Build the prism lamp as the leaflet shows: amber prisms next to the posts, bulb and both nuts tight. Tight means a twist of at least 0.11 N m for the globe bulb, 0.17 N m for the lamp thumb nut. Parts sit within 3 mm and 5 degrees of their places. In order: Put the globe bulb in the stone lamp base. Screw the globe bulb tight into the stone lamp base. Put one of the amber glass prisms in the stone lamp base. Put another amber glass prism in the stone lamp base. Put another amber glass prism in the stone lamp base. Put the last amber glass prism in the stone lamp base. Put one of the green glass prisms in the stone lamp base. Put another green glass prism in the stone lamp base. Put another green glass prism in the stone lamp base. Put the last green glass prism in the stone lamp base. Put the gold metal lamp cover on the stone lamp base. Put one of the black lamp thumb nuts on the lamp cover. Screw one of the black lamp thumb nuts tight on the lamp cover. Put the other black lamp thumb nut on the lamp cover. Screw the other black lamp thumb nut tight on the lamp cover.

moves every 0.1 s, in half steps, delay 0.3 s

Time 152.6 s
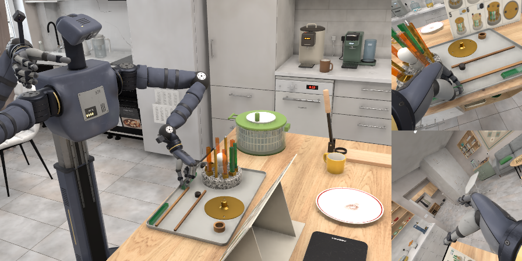C523 R408553492592513462463495407096t515488623i521606624m504606625r487607622l472604602e330613512 L477708604484591462407500538000t517462624i516443626m506456574r490460566l479461560e498628693

L500502502t496508501i500496500
L500494502t496513501i499492500
L500484506t496514500
L502476516500506500500t498510500
L502474524500510500500t501500500
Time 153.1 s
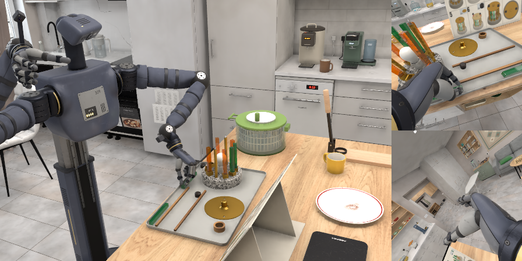C523 R408553491592513462463495407096t515488623i521606624m504606625r487607622l472604602e330612512 L477707604484591462408500538001t515465625i516442626m506456574r490460566l479461560e498628694

L502478524500510500500t503496500
L501484518500508500500
L501492510
hold
hold
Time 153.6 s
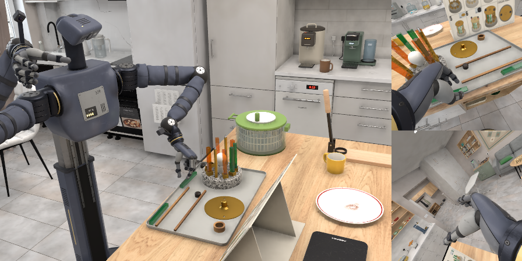C523 R408553492592513462463495407096t515488623i521606624m504606625r487607622l472604602e330612512 L477702609482591463410500543012t514473625i515436626m506456574r490460566l479461560e497624701

hold
hold
L497510488500494500500
L494520477500486500500e511520452
L492526475500488500500e510520450
L496526483500492498500
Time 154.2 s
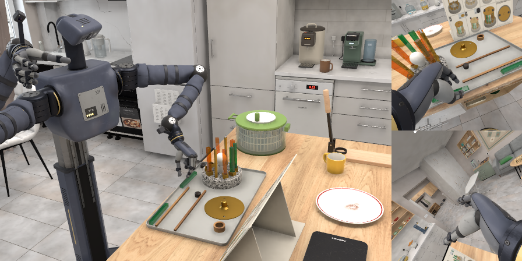C523 R408553491592513462463495407096t515488623i521606624m504606625r487607622l472604602e330612512 L477701609482591464410500544011t515472625i515436626m506456574r490460566l479461560e497623703

L498520492
L501510498500496500500
L504502499500496500500
L504500499500496500500
L503500497500494500500
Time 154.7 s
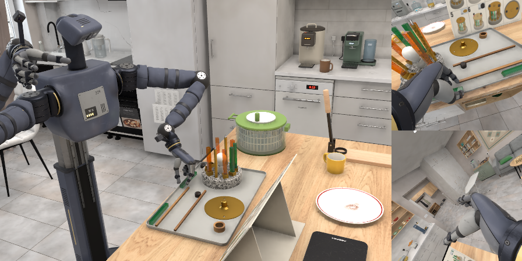C523 R408553491592513462463495407096t515488623i521606624m504606625r487607622l472604602e330612512 L476707605485591462407500537011t515472625i515435626m506456574r490460566l479461560e498628694

L503502497
L504502499500496500500
L504500499500496500500
L504502499500496500500t500498500
L506502499500496500500t500497499
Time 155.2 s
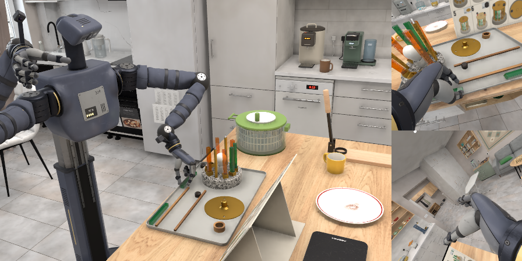C523 R408553491592513462463495407096t515488623i521606624m504606625r487607622l472604602e330612512 L477708604487591462406500533011t515472625i515435626m506456574r490460566l479461560e498629693

L506504499500494500500
L507506496
L507508496500496500500t500494499
L508510498500494500500t500493499
L508510498500494498500t500491499
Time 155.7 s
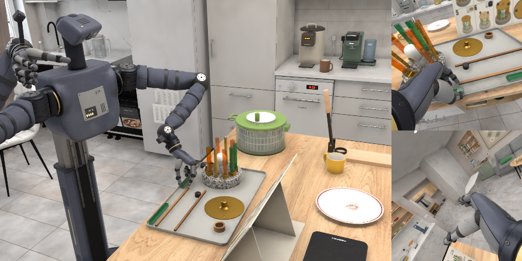C523 R408553492592513462463495407096t515488623i521606624m504606625r487607622l472604602e330612512 L478708604488591461404500529014t515475625i515435626m506456574r490460566l479461560e498630692

L509512496500494498500t500490498
L511514495t500489498
L511516495501494498500t500487498
L513516495501494498500t501486498
L513516495501494498500t501484497
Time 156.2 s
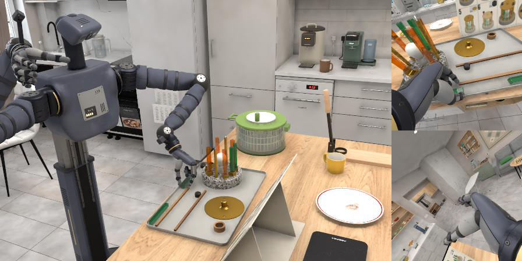C523 R407553492592513462463495407096t515488623i521606624m504606625r487607622l472604602e330612512 L479708604489591460403500525016t515477625i515435626m506456574r490460566l479461560e498631691

L515518494501494498500t501483497
L515520494500494498500t501481496
Lt502479496
L513520495501496496500t502478495
L515520492t502477495
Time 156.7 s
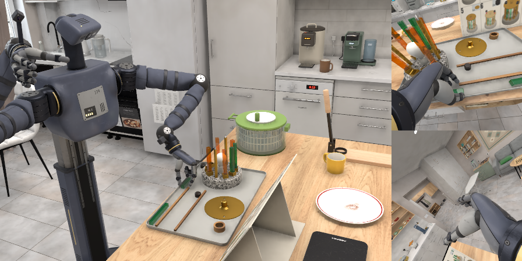C523 R407553492592513462463495407096t515488623i521606624m504606625r487607622l472604602e330613512 L479708604490591460403499523017t514478625i515435626m506456574r490460566l479461560e498631690

L515520492501496496500t502476494
L515518494t503475494
L512512499501502496500t503474493e501498496
L511502503501510496500t503473493
L509492510499514494500t502474493
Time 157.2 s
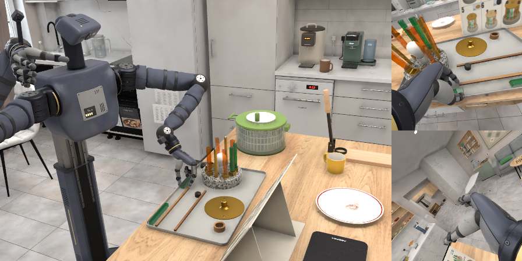C523 R407553492592513462463495407096t515488623i521606624m504606625r487607622l472604602e330613512 L479708604489591460402498522017t514477625i515435626m506456574r490460566l479461560e498631690

L508480516499516494500t502474492
L505472519499518496500
L495472520500522500500t500498499
L492478517500518500500t498516505
L492484510500514500500t498519506
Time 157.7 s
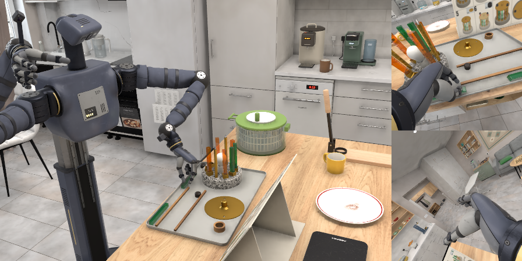C523 R408553491592513462463495407096t515488623i521606624m504606625r487607622l472604602e330613512 L479705606486591462406500533000t517455620i515435626m506456574r490460566l479461560e498628695

L495492505t499514504
hold
hold
hold
L499512486500498500500t500495500i501505500
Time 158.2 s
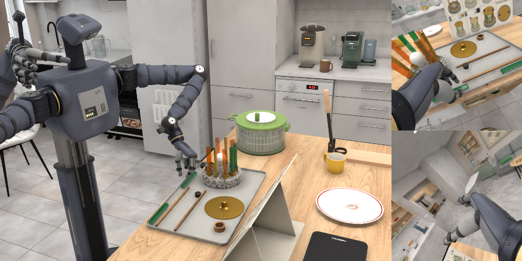C523 R408553491592513462463495407096t515488623i521606624m504606625r487607622l472604602e330612512 L477701609482591464411500545008t515469624i515435626m506456574r490460566l479461560e497623703

L495524472500496500500t500494500i501506500e509518454
L493530473500496500500e510518456
L498528484500496498500t500498499i500503499e504518468
L503518495500496498500t500494498i501507498m500500499r500500499l500500499e501514487
L507510504500494500500t500498499i500502499m500501500r500500499e498510500
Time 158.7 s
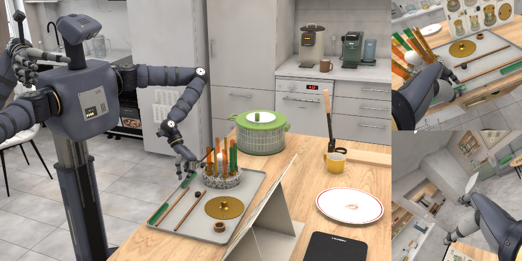C523 R408553492592513462463495407096t515488623i521606624m504606625r487607622l472604602e330612512 L477705606482591464410500543003t515466625i516440626m506456574r490460566l479461560e498625699

L512504507500492500500t500494499i501506499m500500499e500502506
L513502509500490500500t500491497i501508497m500500497r500500497l500500497e500500506
L514502507500490500500t500490497i501510497m500500497l501500497
L514504507500490500500t500491497i501508497m500500497r500500497
L514504507500490500500t500492497m500500497r500500497l501499498
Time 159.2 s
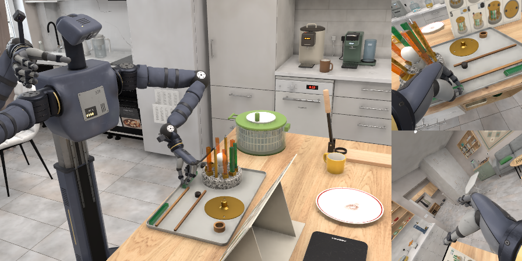C523 R408553492592513462463495407096t515488623i521606624m504606625r487607622l472604602e330612512 L478708606485591462408500538000t516462623i517446624m506457573r490460565l479461559e498628695

L513504509500490500500i501507497m500500497l500500498
L513504509500490500500t500494498i501505498m500500497r500500497l500500498
L512504507500492500500m500500497r500499497l500500498
Lt500495498i501504498m500500497l500499498
Lm500500497r500499498l500499498
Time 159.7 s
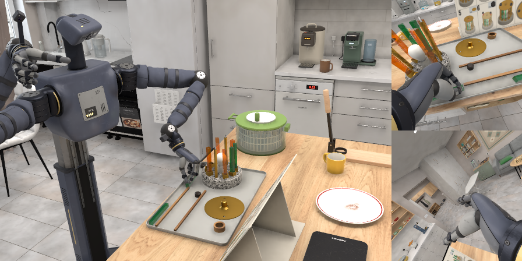C523 R408553492592513462463495407096t515488623i521606624m504606625r487607622l472604602e330612512 L482708607488591461404501530000t516461623i517447624m506456568r490460561l479460555e498628697

Lm500500497r500499498
L502502501t500493498i501507498m500499498l500499499
Lt500492498
L500492502t499497499i500503499m500500502r500500501l500500501
L499482504t499504500i499494500m500502504r500501506l501502503
L498474515t499510501i498489501m500501509r500501505l500501504
L497474528t499511501i498488501l500501504
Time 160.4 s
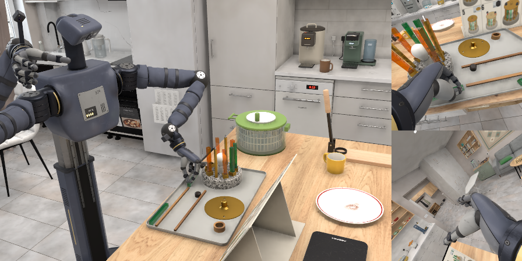C523 R408553491592513462463495407096t515488623i521606624m504606625r487607622l472604602e330612512 L483708608489591460404501527000t516461623i517447624m506455563r490459557l478459552e497629697

L495480528i499493501m500500505r500500502e495482528
L495486522m500500502r500500502
L499492511m500500502l500500502
Lr500500502
L500500500r500500502
